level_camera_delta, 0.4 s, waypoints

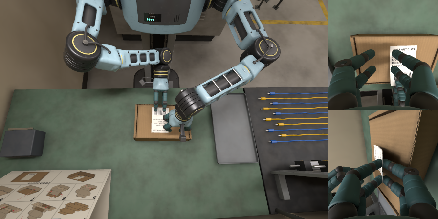R 25 687 232, 0 53 -85, -1 85 53, 0, tips 19 -7 130, 19 4 130, -19 4 130, -19 -7 130. L 88 654 147, -6 99 -8, -100 -6 1, 30, tips 19 23 131, 19 -23 131, -19 -23 131, -19 23 131. Base. Camera 795, 6 95 31, 100 -6 0

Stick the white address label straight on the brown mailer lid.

R498501500500500500500t500514493i500480488m500481490r500523486 L435545502499499493499t500500500i500500500m500500500r500500500 B500500500
